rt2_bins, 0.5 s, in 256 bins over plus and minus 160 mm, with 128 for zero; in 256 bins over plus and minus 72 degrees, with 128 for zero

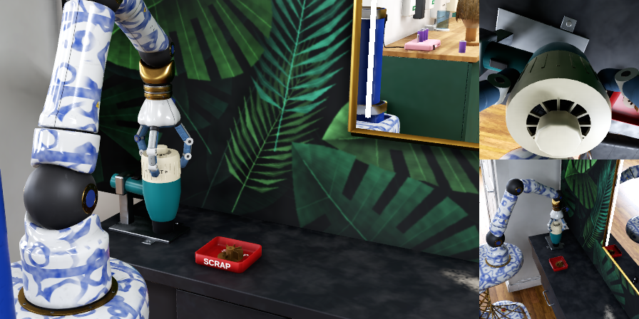R 498 70 1016, 0 0 -100, -28 -96 0, 78, tips 0 -47 147, 40 23 147, -41 24 146. Base. Camera -781 -666 1481, 88 38 -30, 39 -92 0

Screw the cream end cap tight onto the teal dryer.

0 128 128 128 129 127 67 142 128 128 128 128 129 128 128 128 128 128 128 128
